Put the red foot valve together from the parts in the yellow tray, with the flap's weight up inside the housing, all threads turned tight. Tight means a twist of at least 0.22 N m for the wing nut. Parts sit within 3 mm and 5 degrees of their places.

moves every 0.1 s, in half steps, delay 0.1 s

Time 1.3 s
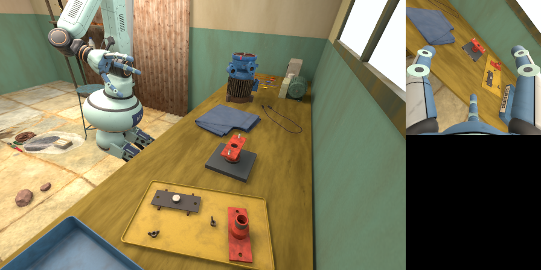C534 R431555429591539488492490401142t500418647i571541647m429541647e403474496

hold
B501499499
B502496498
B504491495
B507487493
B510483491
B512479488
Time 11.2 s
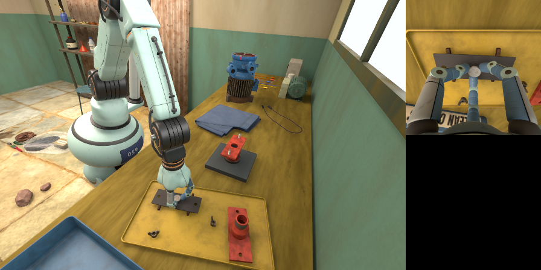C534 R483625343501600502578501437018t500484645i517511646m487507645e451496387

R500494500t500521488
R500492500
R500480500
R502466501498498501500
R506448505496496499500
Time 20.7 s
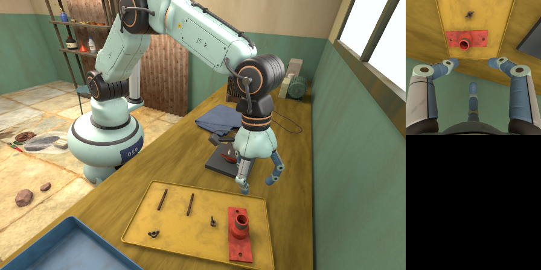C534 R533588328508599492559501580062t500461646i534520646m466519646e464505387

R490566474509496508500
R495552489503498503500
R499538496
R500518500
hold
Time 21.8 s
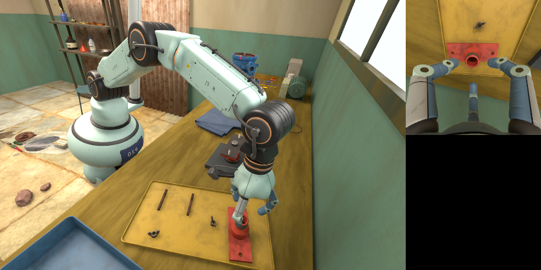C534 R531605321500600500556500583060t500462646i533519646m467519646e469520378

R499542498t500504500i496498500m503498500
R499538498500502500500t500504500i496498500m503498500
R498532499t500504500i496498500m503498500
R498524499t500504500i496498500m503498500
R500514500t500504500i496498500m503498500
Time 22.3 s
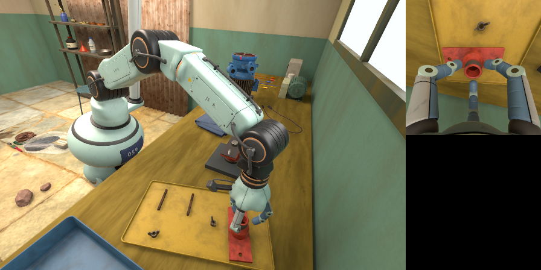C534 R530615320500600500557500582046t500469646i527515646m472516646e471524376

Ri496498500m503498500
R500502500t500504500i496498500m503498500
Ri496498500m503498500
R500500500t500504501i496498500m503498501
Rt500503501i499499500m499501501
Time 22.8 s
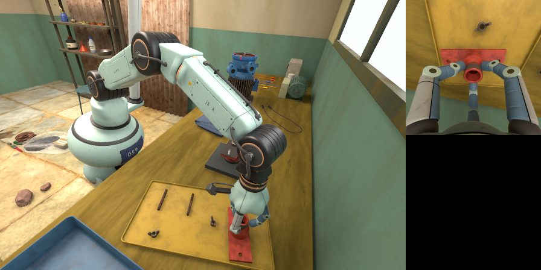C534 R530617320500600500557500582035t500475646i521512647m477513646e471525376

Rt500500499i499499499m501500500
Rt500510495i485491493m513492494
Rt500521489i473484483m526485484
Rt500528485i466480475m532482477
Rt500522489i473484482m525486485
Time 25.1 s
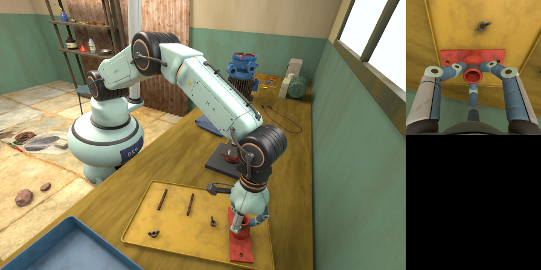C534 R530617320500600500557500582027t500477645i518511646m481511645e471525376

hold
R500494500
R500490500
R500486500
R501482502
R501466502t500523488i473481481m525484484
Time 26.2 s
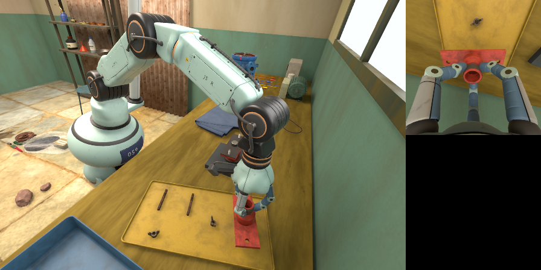C534 R532601324505600495559501581027t500478645i518510645m482511645e467513382

R502416577482508474500
R493422580484508474500
R483428582487508472500
R476434587489508472500
R471444590494506475500
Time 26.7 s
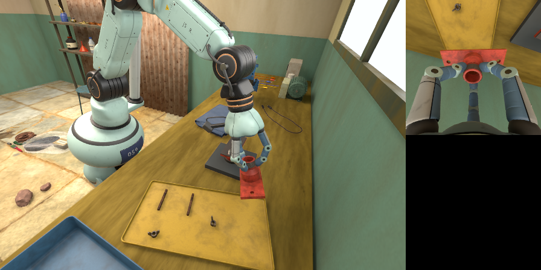C534 R532581344527594479565498576027t500477645i518510645m482511645e451488403

R473452596499506475500m532479475
R485472596508508485500
R501490598518510497500
R516506587524510511500
R525512574525510522500
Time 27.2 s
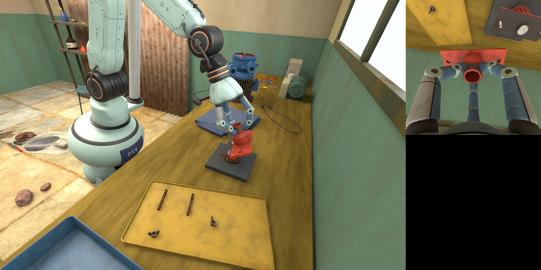C534 R528572369540589478570486570027t500477645i518510645m482511645e434477418

R526512565525510526500
R522510560521510529500
R520508559518510530500
R517510555516510531500
R511528545512508526500
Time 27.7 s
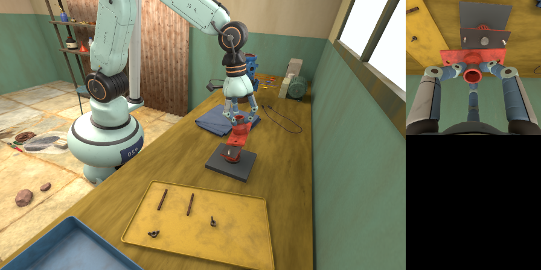C534 R533576387516598494580491560027t500477645i518510645m482511645e446482416

R506544534508506520500t500531481m531478475
R501542518503504511500
R500530506
R498514501500500500500
hold
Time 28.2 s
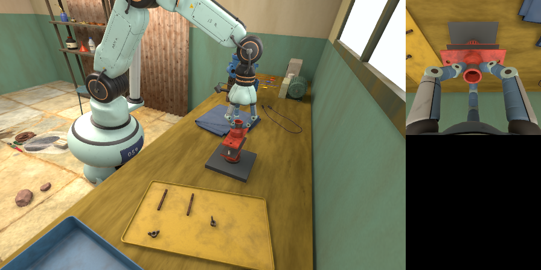C534 R534585395500600499583500555027t500477645i518510645m481510645e457488415

hold
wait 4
R500498500
hold
hold
hold
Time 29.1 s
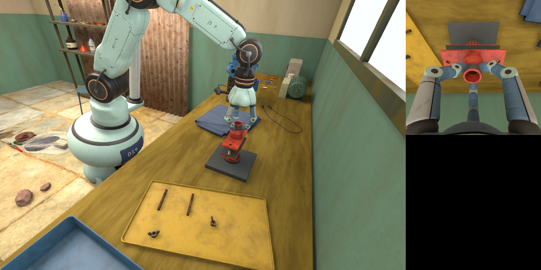C534 R534586395500600499583500555027t500477645i518510645m481510645e457488415

R498500501
R498504501
R500508500498502501500
R500508500
R500512500
R500514500
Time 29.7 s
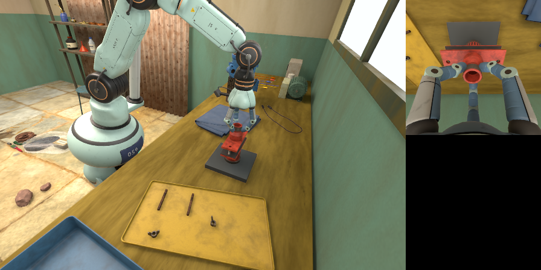C534 R534589395500600498584501555027t500477645i518510645m481510645e458489414

R500514500
R500514500
R498514501
R498512501
R500508500
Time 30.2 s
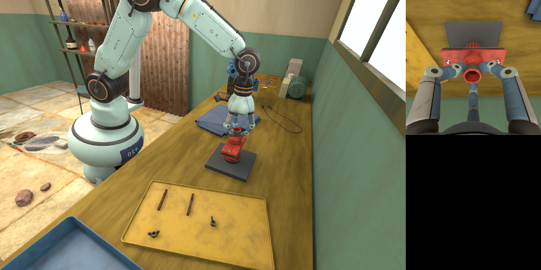C534 R534594395500600498584501555027t500477645i518510645m481510645e460490414

R500504500t500531480i467477471m531478476
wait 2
R500504500t500522488i469479476m528481480
Rt500509498i486489494m511490496
Rt500479507i519509507m482509507
R498504501t500456506i546527504m458525505
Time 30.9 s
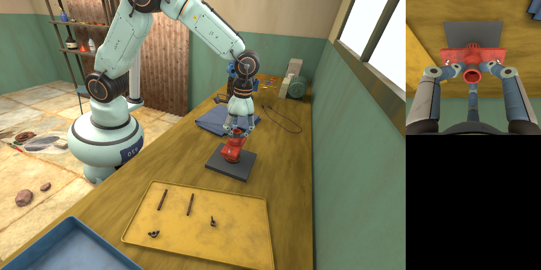C534 R534595395500600498584501555029t500476646i518510646m480510646e461491414

Rt500446500i544526502m452530500
R500500500i531519496
Rt500482495i518511495m482511495
Ri511507496
Rt500497499
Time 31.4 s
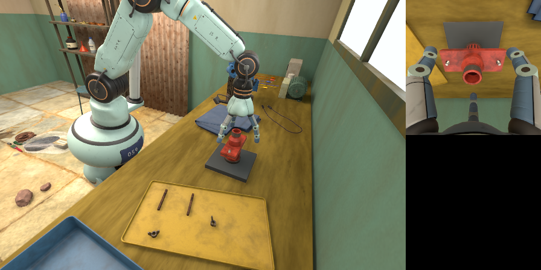C534 R534595395500600498584501555142t500420647i567538648m431540648e461491414

hold
hold
R500492500t500513500i490494500m510494500
R500482500t500513500i489494500
R499472496499500498500t500510499i490494500m508495499
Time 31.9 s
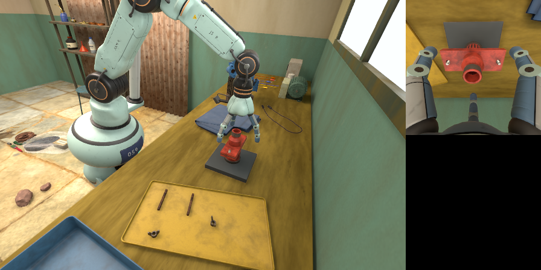C534 R534594395500600498584501555134t500425648i565537647m435538648e460491414

R498468492499500496500t500506499i491495499m508495499
R495464489498502494500t500506500i490494500m509495500
R491466484497502490500t500506500i490494500m510495500
R486478473495502485500t500506500i489494500m510494500
R481490464494504479500t500507500i490494500m509494500
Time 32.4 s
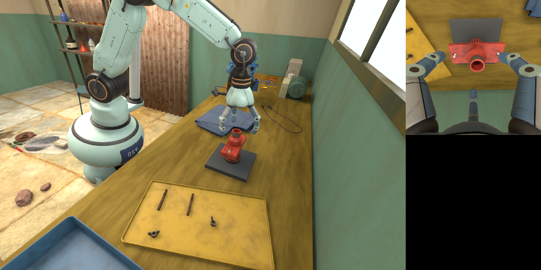C534 R533586392507600497584496554104t500437647i550529647m449530647e455487415

R477494459493506477500t500508500i490494500m510494500
R475494458491506478500t500508500i490494495m510494498
R473492458489504478500t500508500i490494491m510494494
R469490459489506478500t500509500i488493487m510494490
R466490456489506478500t500510499i490494491m511494488
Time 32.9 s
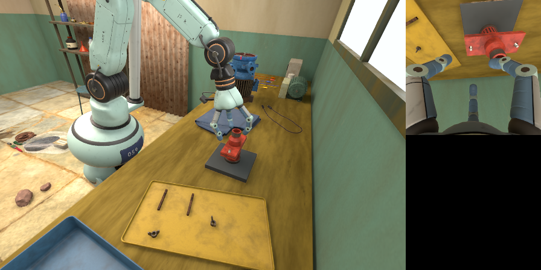C534 R527584381527596488584483551071t500449647i533519640m465520643e442480416

R465490454487506479500t500512493i490495495m510494492
R467492447487508485500t500512489i497499498m509495495
R469496440489510493500t500512488i496498499m502499498
R478504436493510498500t500510492m504498499
R486512433497510503500t500508496
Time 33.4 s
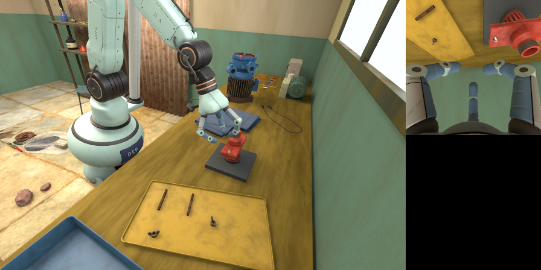C534 R518582367538589477585476547041t500468635i523513633m476513632e433477418

R494520431501508510500t500506499
R500528431505508517500t500496503i497498499m503498499
R502534432508508520500t500502499i487492493m511493493
R501540435510506520500t500503499i500500501m500500501
R498542438512506519500i503502502m497502502
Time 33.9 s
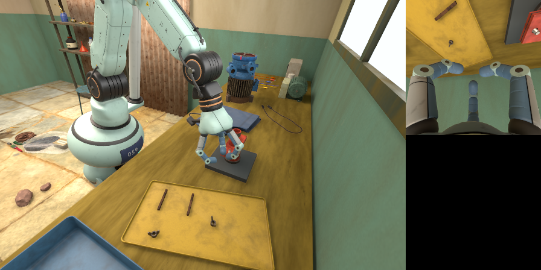C534 R517589348525594479591485540025t500473633i515509629m484509629e443482408

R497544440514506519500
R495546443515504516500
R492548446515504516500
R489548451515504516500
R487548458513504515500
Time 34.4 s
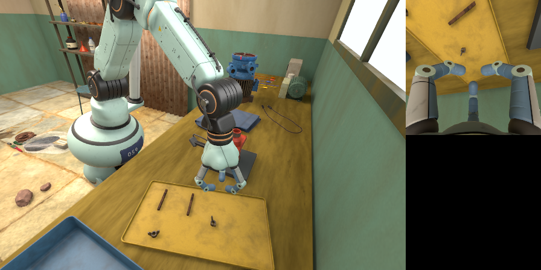C534 R515601333508599492594495534031t500476632i520512633m479512632e455495393

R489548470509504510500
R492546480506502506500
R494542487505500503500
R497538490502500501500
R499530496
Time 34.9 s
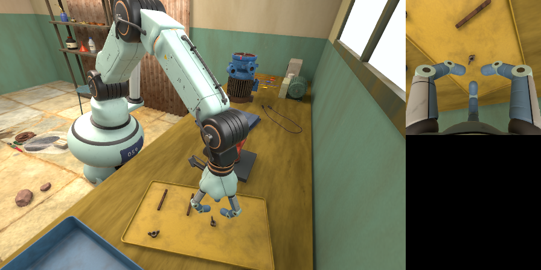C534 R513613327501600500595500532031t500476632i520512633m479512632e461507382

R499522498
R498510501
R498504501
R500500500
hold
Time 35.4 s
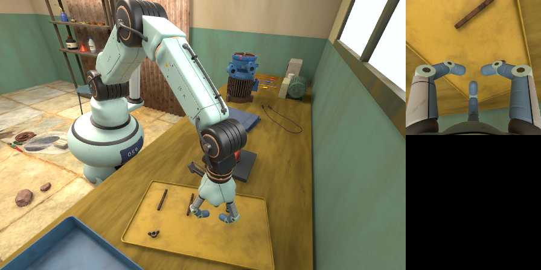C534 R512617326500600500595500532031t500476632i520512633m479512632e462509380

hold
R509500510500498500500
R520500519500496500500
R537500533501492502500
R548500542501488502500
R540500536500490500500
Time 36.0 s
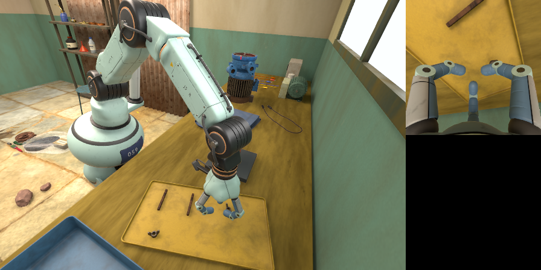C534 R517617330500600500594500535031t500476632i520512633m479512632e465510382

R527500525500494500500
R514500510
R505500503
hold
hold
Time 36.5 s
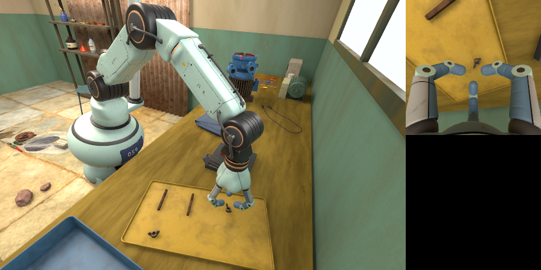C534 R523617336499600500592501540031t500476632i520512633m479512632e467511385

hold
R503512503
R506528506499502498500
R508538506
R506540506500502500500
R504540505
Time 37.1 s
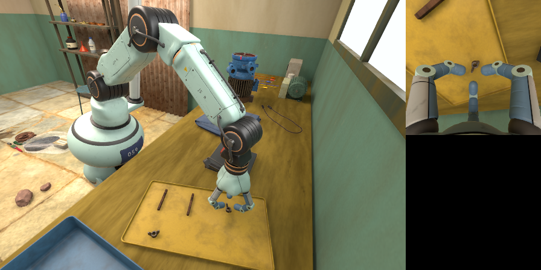C534 R524622337500600500592500539031t500476632i520512633m479512632e469513384

R502534501
R500524500
R500514500
R500506500
hold
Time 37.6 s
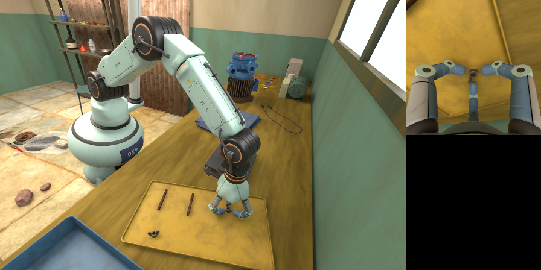C534 R525630337500600500592500539031t500476632i520512633m479512632e471517383

hold
Rt500505500i496497500m504498500
hold
Rt500505500i496497500m504498500
Rt500503500i495498500m504498500
Rt500503500i495498500m504498500
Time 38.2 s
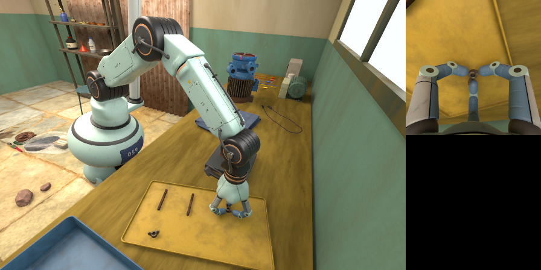C534 R525630337500600500592500539023t500481632i517509633m483510632e471517383

Rt500503500i495498500m504497500
Rt500504500i496497500m504497500
Rt500499500i500499500m504497500
Rt500500499i499499499m501500500
Rt500502498i496497497m503499498
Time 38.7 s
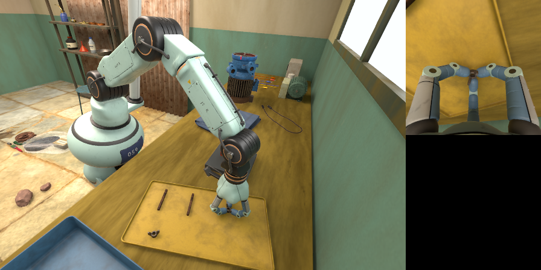C534 R525630337500600500592500539014t500484633i512508633m488507633e471517383

Rt500505497i493496495m504497496
Rt500506497i492495495m506496495
hold
Ri494496496
hold
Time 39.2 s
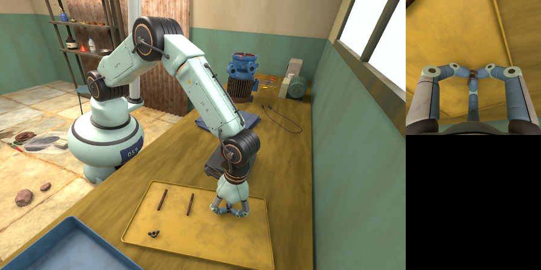C534 R525630337500600500592500539011t500484632i510507632m489506632e471517383

hold
R500498500i495496496
R500496500
R500492500
R500488500
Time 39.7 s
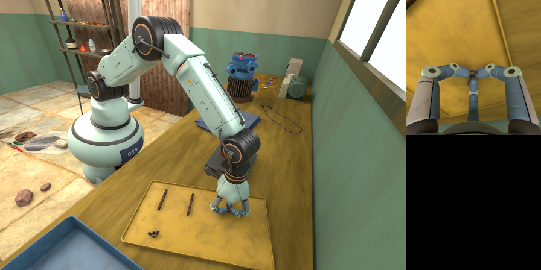C534 R525630337500600500592500539011t500484632i510507632m489507632e471517383

R501470502
R501450504499498498500
R501432510494494494500
R502422520490488488500
R499418532485482486500
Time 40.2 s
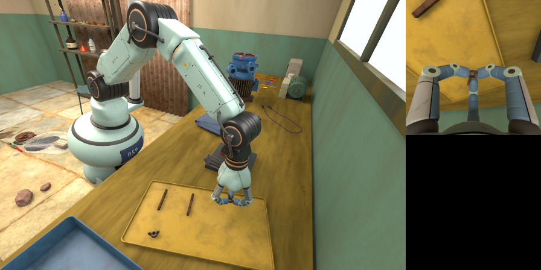C534 R525618339503600497591498541011t500484632i510507632m489507632e468510386

R498414540482476482500
R491416547480476481500
R485418548480476481500
R480422552480474481500
R477428555480474481500
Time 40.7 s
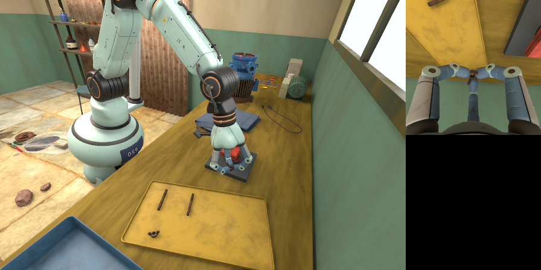C534 R523595350523596482579493561011t500484632i510507632m489507632e453489402

R474438558480474483500
R474446558481472487500
R481462556484470494500i495495496m505495496
R492482550489468503500
R508498541496468514500
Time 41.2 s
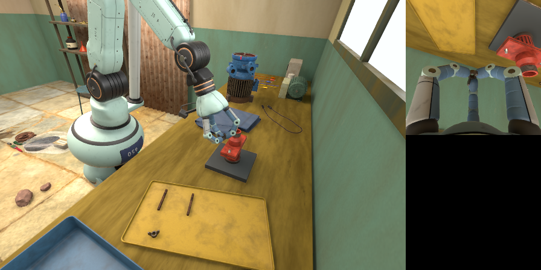C534 R518581365540588474559497581011t500484632i510506632m489506632e433477417

R520508532502470520500
R525514526506472525500
R524514524508472527500
R524512524508474527500
R524510524508474527500
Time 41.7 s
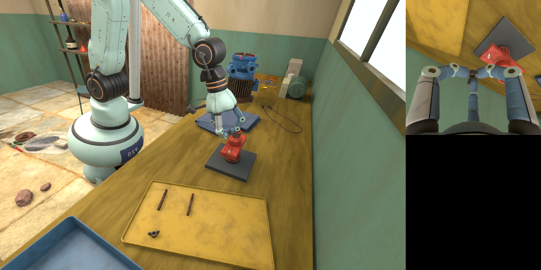C534 R523583374526596487534504594011t500484632i510506632m489506632e438479416

R522510523508474527500
R518514524509476524500
R515532521509478522500
R511548515508482519500
R507548510505490511500
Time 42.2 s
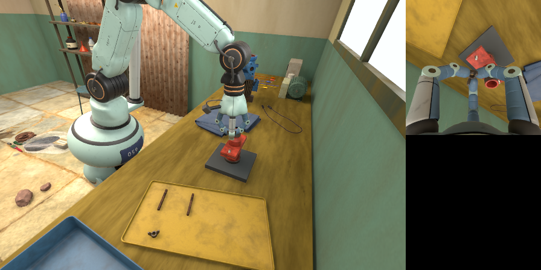C534 R527589380505600498512502599011t500484632i510506632m489506632e451486411

R501536504
R498518501
hold
R500500500
hold
Ri496495497
hold
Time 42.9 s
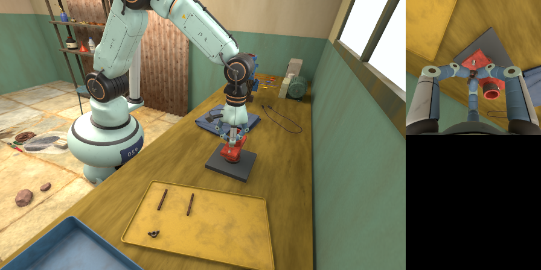C534 R527595381502600500509500600011t500484632i510506632m489506632e457489409

hold
R501508502498498501500
R501518502
R501526502
R501530502501498502500
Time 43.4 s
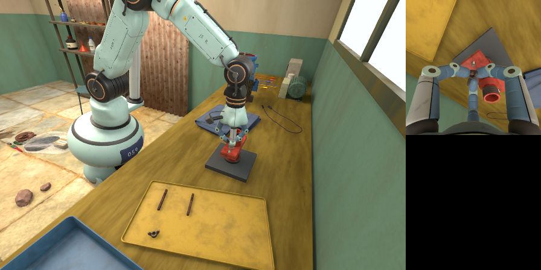C534 R527598381502600499508501600011t500484632i511506632m489506632e457490409

R501528502
R502524501
R500518500
R500516500
R500512500
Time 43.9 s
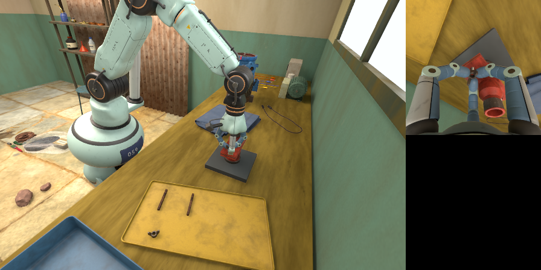C534 R527604382501600499507501600011t500484632i511506632m489506632e461492408

R500508500500504500500
R500506500500516500500m503495497
R500506500500530500500
R500506500500538500500
R502504499500540500500
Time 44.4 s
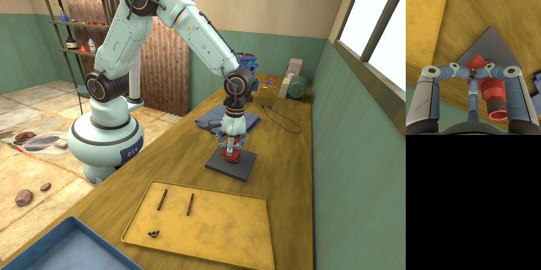C534 R527605382501600499523501597011t500484632i511505632m489506631e461493408

R502504499500540500500
R500504500500540500500
R500504500500540500500
R501504502500536500500
R501504502502524499500
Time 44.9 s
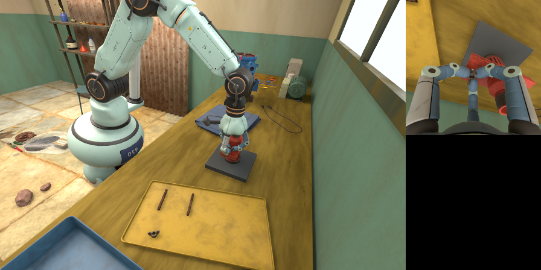C534 R528605382500600498556502583011t500484632i510505632m488506631e462493408

hold
R500504500500502500500
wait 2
Rt500503498i498498499m502498499
R500502500t500501500i499500500m501500500
R500500500t500498500i502501500m498501500
Rt500496500i504502500m496502500
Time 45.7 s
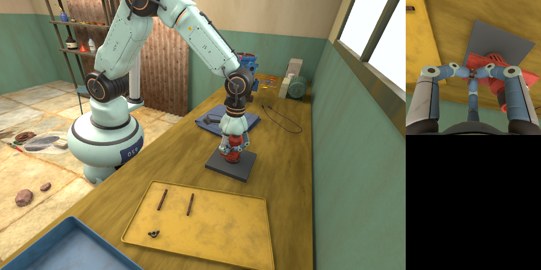C534 R528605382500600498562501579012t500483632i511506632m488507631e462493408

Rt500491500i510505500m492504500
Ri510506501m491505501
R500498500t500497501i506504501m494504501
Rm498502501
R500496500
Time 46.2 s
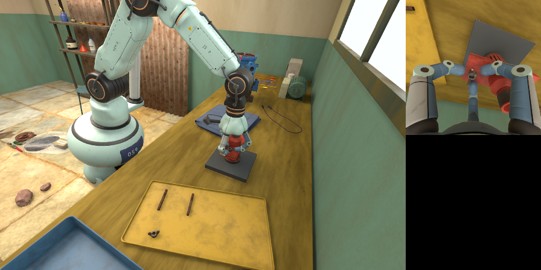C534 R528605382500600498562501579032t500475632i520512632m479512632e462493408

R502486499
R502472499
R497452497499500498500
R488438489498500494500
R469442466492502486500
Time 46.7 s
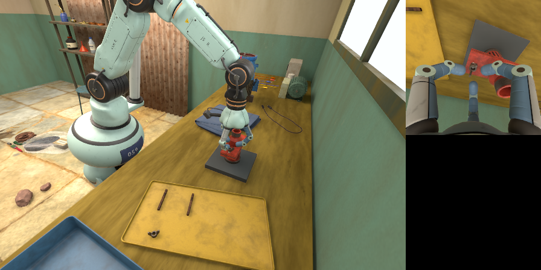C534 R527597381502600498562501579032t500476633i521512632m479512633e459491409

R450456444486504475500
R432464435481504470500
R424466435477506472500
R419468439476506476500
R414472438475506480500
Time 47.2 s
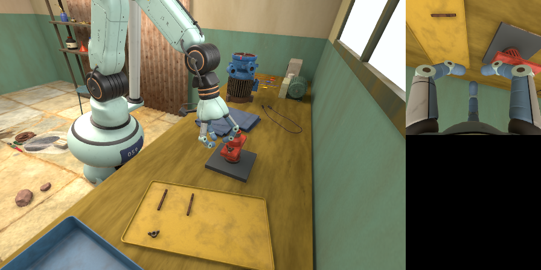C534 R512586366524595482564498576031t500476633i520512632m479512633e438479414

R415478434477508486500
R418488429480508496500
R432508420492508509500
R445528410504510520500
R455546407512510526500
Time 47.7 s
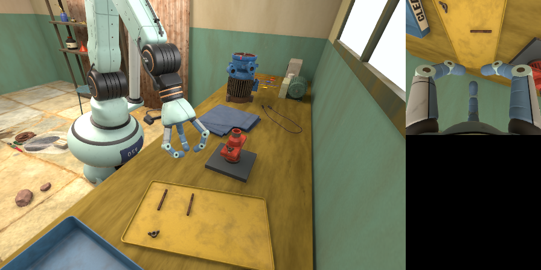C534 R491584346527591467569505572031t500476633i520512633m479512633e427475419

R456556409518508526500
R455560415524506524500
R453566420527504521500
R454568432528502517500
R455568442527502513500
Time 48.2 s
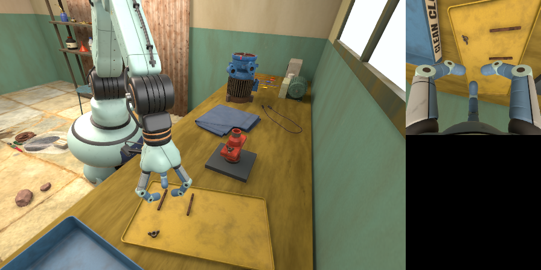C534 R478599324505599487572505570031t500476633i520512633m479512633e440485396

R467568460519502507500
R478568477510502505500
R489556491505500503500
R495538497
R498518499
